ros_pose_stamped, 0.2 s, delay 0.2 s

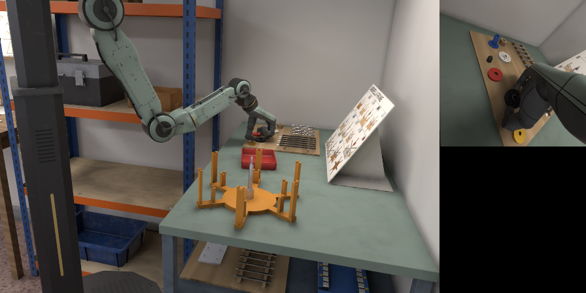R 698 8 11, 1 0 -100, 100 -3 1, 32, tips 21 21 132, 21 91 133, 7 52 90, -13 48 79. Base. Camera -175 -1171 470, 47 82 -32, 87 -49 3
pose: {position: {x: 0.6978, y: 0.0083, z: 0.0108}, orientation: {x: 0.719, y: 0.695, z: 0.004, w: 0.002}}
gripper: {position: 0.0317}
thumb: {thumb_x: 0.0212, thumb_y: 0.0211, thumb_z: 0.1321}
index: {index_x: 0.0212, index_y: 0.0914, index_z: 0.1332}
middle: {middle_x: 0.0074, middle_y: 0.0525, middle_z: 0.0897}
ring: {ring_x: -0.0135, ring_y: 0.0482, ring_z: 0.0795}
base: {forward: 0.0000, left: 0.0000, turn_left: 0.000}

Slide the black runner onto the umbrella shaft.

pose: {position: {x: 0.6978, y: 0.0083, z: 0.0018}, orientation: {x: 0.719, y: 0.695, z: 0.004, w: 0.001}}
gripper: {position: 0.0124}
thumb: {thumb_x: 0.0221, thumb_y: 0.0291, thumb_z: 0.1297}
index: {index_x: 0.0230, index_y: 0.0827, index_z: 0.1291}
middle: {middle_x: 0.0084, middle_y: 0.0525, middle_z: 0.0877}
ring: {ring_x: -0.0135, ring_y: 0.0482, ring_z: 0.0775}
